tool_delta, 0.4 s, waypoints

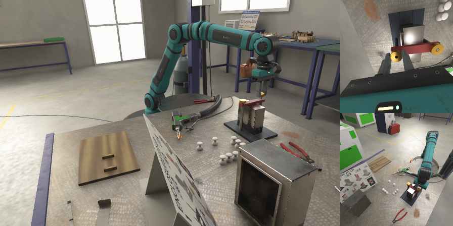R 421 375 1034, 0 100 0, -87 0 -49, 29. Camera 562, -2 40 91, 100 5 0

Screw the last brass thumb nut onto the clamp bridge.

R500499510500500500471
